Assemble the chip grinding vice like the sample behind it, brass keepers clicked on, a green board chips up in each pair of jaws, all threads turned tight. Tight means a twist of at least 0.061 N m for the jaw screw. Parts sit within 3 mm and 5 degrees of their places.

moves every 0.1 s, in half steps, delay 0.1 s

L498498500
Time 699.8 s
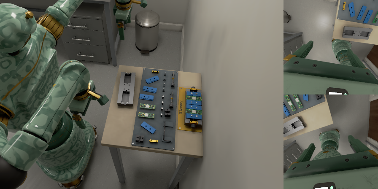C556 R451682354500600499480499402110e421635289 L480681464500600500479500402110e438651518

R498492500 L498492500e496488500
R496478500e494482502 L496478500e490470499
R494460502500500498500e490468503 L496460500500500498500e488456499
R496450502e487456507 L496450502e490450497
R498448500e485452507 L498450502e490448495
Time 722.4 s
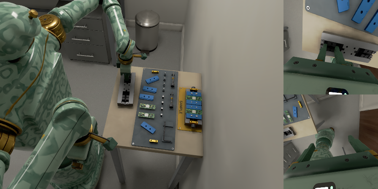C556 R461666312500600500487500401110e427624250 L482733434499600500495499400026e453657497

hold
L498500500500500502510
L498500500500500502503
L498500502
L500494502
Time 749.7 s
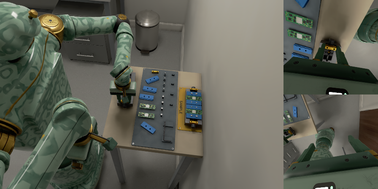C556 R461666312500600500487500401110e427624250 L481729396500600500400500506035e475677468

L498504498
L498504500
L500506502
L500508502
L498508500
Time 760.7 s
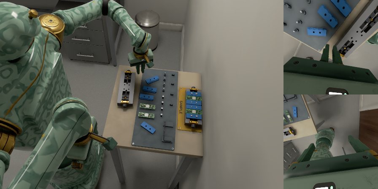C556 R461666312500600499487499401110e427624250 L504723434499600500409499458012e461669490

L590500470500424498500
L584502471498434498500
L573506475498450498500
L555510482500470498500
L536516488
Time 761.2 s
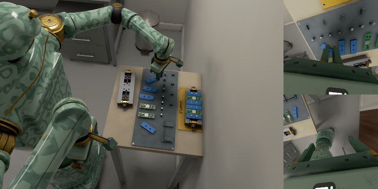C556 R461666312500600499487499401110e427624250 L526724426499600499448499414012e473669475

L519518493
L507514497500500498500
L500510502
L498506502
L498504500
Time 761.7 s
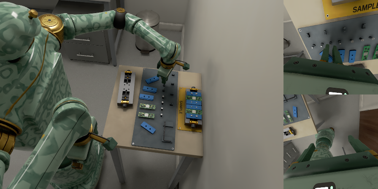C556 R461666312500600500487500401110e427624250 L529728425499600500451500413012e474671472

hold
hold
hold
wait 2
L500510502
L500520502
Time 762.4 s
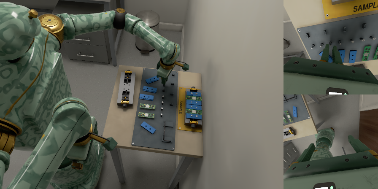C556 R461666312500600500487500401110e427624250 L529729425500600500451500413012e474672472

L500522500
L498520500
L498512500
L500504500
hold
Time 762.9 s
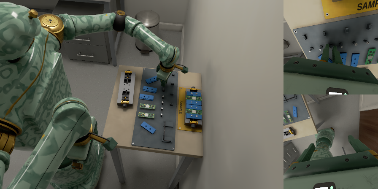C556 R461666312500600500487500401110e427624250 L529734425500600500451500413012e474674472

hold
L498498500500500498488
hold
hold
hold
L500496500
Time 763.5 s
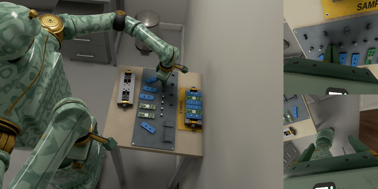C556 R461666312500600500487500401110e427624250 L529734425500600500451500413003e474674472

L500484500
L498468500
L492452499
L480444499
L454456497
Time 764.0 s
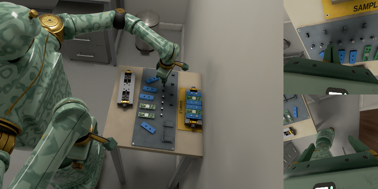C556 R461666312500600500487500401110e427624250 L528726424501600500451500413003e473669474

L426474494
L408488494
L400496492
L398500490
L400500490
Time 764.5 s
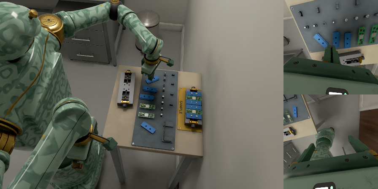C556 R461666312500600500487500401110e427624250 L506721423501600500451501413003e466666485

L404502491
L416508493
L442514495498498502500
L466520497
L486518500500500502500
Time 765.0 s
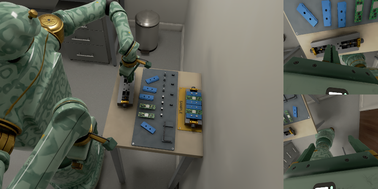C556 R461666312500600500487500401110e427624250 L486723421501600500451500413003e461667490

L496512499
L500508500
hold
hold
L498500500
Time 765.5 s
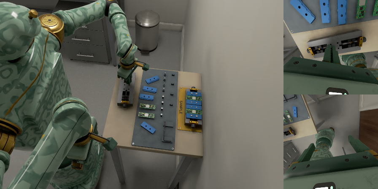C556 R461666312500600500487500401110e427624250 L485726421500600500451500413003e460668490

hold
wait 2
L500502500
L500506502
L498508502
L498508502
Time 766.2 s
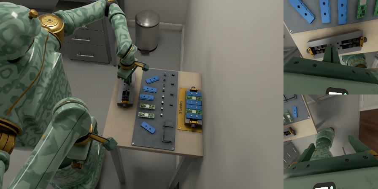C556 R461666312500600500487500401110e427624250 L485727422500600500451500413003e460668490

L498506500
L500506500
L500504500
L498504500
L498504500
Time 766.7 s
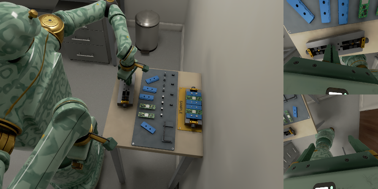C556 R461666312500600500487500401110e427624250 L485729422500600500451500413003e460669490

L498504500
L498506502
L498508502
L498508500
L498508500
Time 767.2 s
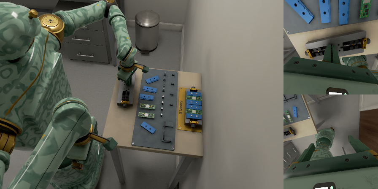C556 R461666312500600500487500401110e427624250 L485731422500600500451500413003e460670490

L498506500
hold
hold
L500500500
hold
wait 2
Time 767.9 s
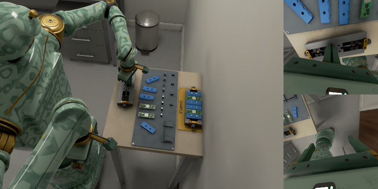C556 R461666312500600500487500401110e427624250 L485731422500600500451500413003e460670490

L500500500500500500510
L500500500500500500509
hold
L498498500
L498496500
L498488502
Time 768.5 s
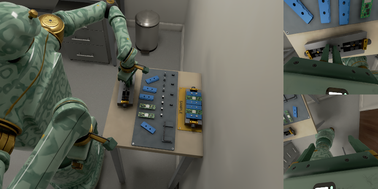C556 R461666312500600500487500401110e427624250 L485731421500600500451500413012e460670490

L502478500
L508470499
L527468496
L554474494
L578484492
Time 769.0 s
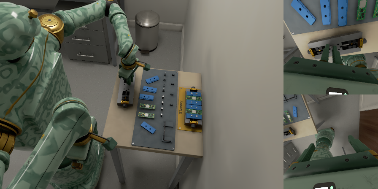C556 R461666312500600500487500401110e427624250 L489725421500600500451500413012e463667488

L593494488
L595500489
L597500489
L595502491
L587504489
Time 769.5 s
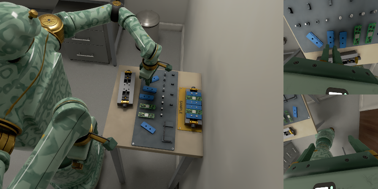C556 R461666312500600499487499401110e427624250 L514723418499600500451499413012e473668476

L570510491
L545516495
L524518500
L508516499
L502510500
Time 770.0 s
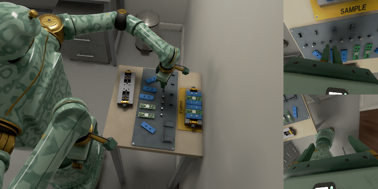C556 R461666312500600500487500401110e427624250 L528727416500600499451499413012e477670468

L500506500
L498504500500500500500
hold
hold
hold
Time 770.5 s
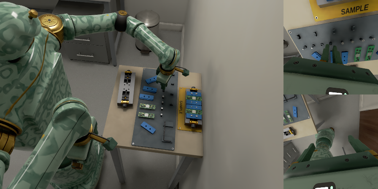C556 R461666312500600500487500401110e427624250 L528728416500600500451499413012e477671468

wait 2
L500510502
L500522502
L498524500
L498520500
L500512500
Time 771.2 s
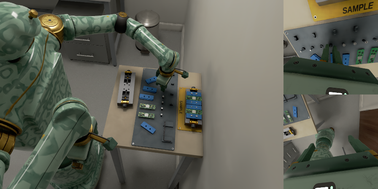C556 R461666312500600500487500401110e427624250 L528733416500600500451499413012e476674467

hold
hold
L498498500500500500488
hold
hold
hold
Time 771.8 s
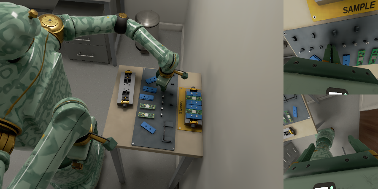C556 R461666312500600500487500401110e427624250 L528734416500600500451499413003e476674467

L500498500
L500484500
L498468500
L492452501
L482444499
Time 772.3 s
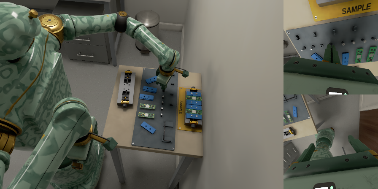C556 R461666312500600500487500401110e427624250 L528728416500600500451500413003e476671468

L456454499
L428474497
L412488496
L401496497
L397498496
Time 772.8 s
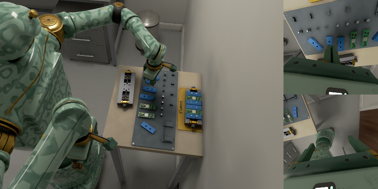C556 R461666312500600500487500401110e427624250 L509721416501600500451500413003e471666479

L397500496
L406504495
L419508497
L444514497
L468518499
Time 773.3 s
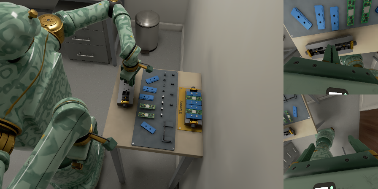C556 R461666312500600500487500401110e427624250 L486723415500600500451500413003e466666485

L486516500
L496512499
L498508500
L498504500
L500502500
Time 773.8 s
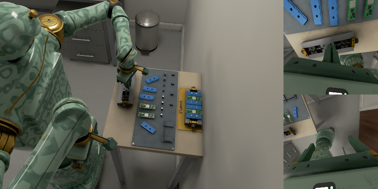C556 R461666312500600500487500401110e427624250 L484726415500600500451500413003e465667485

hold
hold
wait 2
L498502500
L500506500
L500508502498500500500
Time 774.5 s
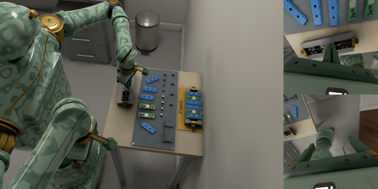C556 R461666312500600500487500401110e427624250 L484727415500600500451500413003e465668485

L500508502
L500506500
L500506500
hold
L498504500
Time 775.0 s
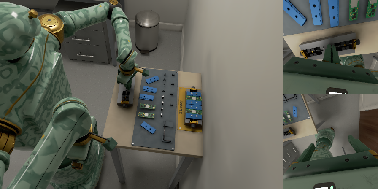C556 R461666312500600500487500401110e427624250 L484729415500600499451499413003e465669486

L498504500
L500506500
L500506500
L498508500
L498508500
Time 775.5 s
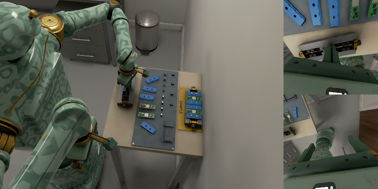C556 R461666312500600500487500401110e427624250 L484730415500600499451499413003e465670485

L500506500
L500504500
hold
hold
L500502500500500500510
L500502500500500500509
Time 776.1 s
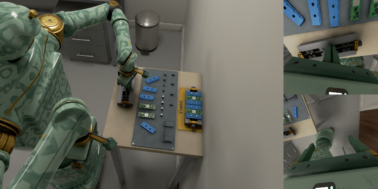C556 R461666312500600500487500401110e427624250 L484731415500600499451499413012e465670485

hold
hold
L498494502
L498486502
L504474503
L514464504
